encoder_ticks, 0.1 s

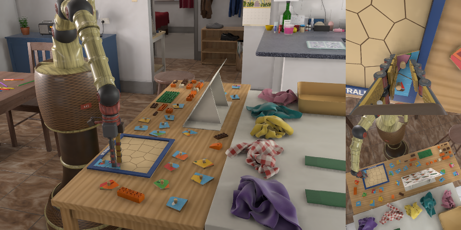R joints 9 53 26 58 0 42 -59, 745 -112 33, 0 -1 -100, 77 -64 0, 25. Torso joints 307. Base. Camera 1874 -626 725, -75 54 -38, 59 81 -3
2149,2657,2339,2713,2044,2528,1378,25,307,0,0,2048

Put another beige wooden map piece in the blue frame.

2149,2643,2339,2721,2044,2533,1378,25,307,0,0,2048
